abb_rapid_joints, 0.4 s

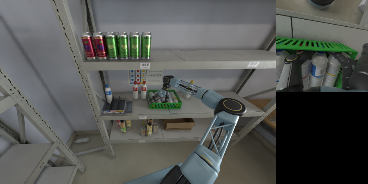R joints 70 75 90 92 -62 87 -60, 698 -244 984, -5 22 -97, 15 97 21, 37, tips 0 -31 176, 30 124 157, 0 29 178, -30 122 159. Torso joints 481. Base. Head -15 34. Camera 25 180 1651, 80 -22 -56, -27 -96 0
MoveAbsJ [69.8,75.1,89.7,91.8,-62.4,87.0,-60.0], vmax, fine, tool0;
g_MoveTo 36.7;
Set_thumb [0.0,-31.0,176.0];
Set_index [30.3,124.3,157.1];
Set_middle [0.0,29.0,178.2];
Set_ring [-30.3,122.3,159.2];
Set_torso [480.5];
Set_base [0.0,0.0,0.0];
Set_head [-15.5,34.1];

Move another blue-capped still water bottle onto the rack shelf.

MoveAbsJ [69.7,75.4,89.1,92.1,-62.7,86.3,-59.9], vmax, fine, tool0;
g_MoveTo 36.5;
Set_thumb [0.0,-29.9,175.8];
Set_index [30.3,124.8,156.7];
Set_middle [0.0,28.2,178.3];
Set_ring [-30.3,125.2,156.7];
